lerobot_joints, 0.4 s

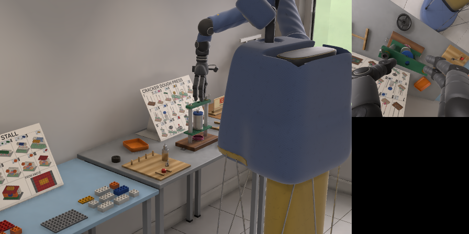R joints 124 42 -122 122 -66 21 45, 635 -196 1005, -6 8 -99, -53 84 11, 69, tips 0 -46 175, 15 46 177, -15 45 177. Torso joints 651. Base. Camera -1340 1728 1815, 71 -63 -32, -66 -75 0
{"j1.pos": 124.0, "j2.pos": 41.5, "j3.pos": -121.9, "j4.pos": 121.6, "j5.pos": -66.3, "j6.pos": 21.4, "j7.pos": 45.0, "grip.pos": 45, "thumb_x.pos": 0.0, "thumb_y.pos": -46.0, "thumb_z.pos": 175.3, "index_x.pos": 15.2, "index_y.pos": 45.8, "index_z.pos": 177.0, "middle_x.pos": -15.2, "middle_y.pos": 45.4, "middle_z.pos": 176.6, "t1.pos": 651.1, "forward.pos": 0.0, "left.pos": 0.0, "turn_left.pos": 0.0}

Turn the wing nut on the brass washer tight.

{"j1.pos": 125.3, "j2.pos": 44.3, "j3.pos": -124.3, "j4.pos": 120.2, "j5.pos": -67.8, "j6.pos": 22.5, "j7.pos": 27.2, "grip.pos": 46, "thumb_x.pos": 0.0, "thumb_y.pos": -45.8, "thumb_z.pos": 175.4, "index_x.pos": 15.2, "index_y.pos": 45.7, "index_z.pos": 177.0, "middle_x.pos": -15.2, "middle_y.pos": 46.1, "middle_z.pos": 177.2, "t1.pos": 651.3, "forward.pos": 0.0, "left.pos": 0.0, "turn_left.pos": 0.0}
